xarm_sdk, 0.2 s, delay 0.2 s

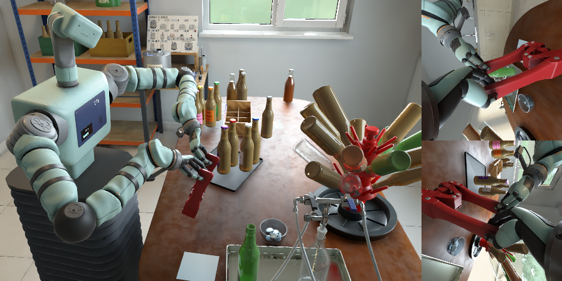R 485 -46 245, 69 1 -72, 4 100 5, 10, tips 11 34 101, 21 57 106, 5 58 107. L 483 65 243, 70 -4 -72, -5 99 -10, 10, tips 10 -36 100, 21 -58 106, 7 -59 107. Base. Camera 727 -934 899, -20 85 -49, 97 23 0
right.set_servo_cartesian([484.7, -46.0, 245.2, 175.8, 43.6, 174.7])
right.set_gripper_position(109)
right.move_thumb(11.1, 34.4, 101.1)
right.move_index(21.1, 57.0, 106.2)
right.move_middle(5.1, 57.7, 106.5)
left.set_servo_cartesian([482.8, 64.8, 243.2, -171.7, 43.5, -171.6])
left.set_gripper_position(104)
left.move_thumb(10.2, -36.0, 100.4)
left.move_index(20.5, -58.0, 105.9)
left.move_middle(6.6, -59.0, 106.9)
base.move(0.0, 0.0, 0.0)

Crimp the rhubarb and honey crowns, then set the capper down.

right.set_servo_cartesian([487.8, -46.3, 225.0, 177.1, 33.3, 175.5])
right.set_gripper_position(0)
right.move_thumb(14.5, 58.4, 86.7)
right.move_index(18.5, 42.0, 101.8)
right.move_middle(4.6, 43.2, 101.0)
left.set_servo_cartesian([485.9, 64.8, 223.2, -173.5, 32.9, -172.7])
left.set_gripper_position(0)
left.move_thumb(13.7, -59.8, 85.6)
left.move_index(18.6, -41.8, 100.8)
left.move_middle(5.5, -45.4, 102.3)
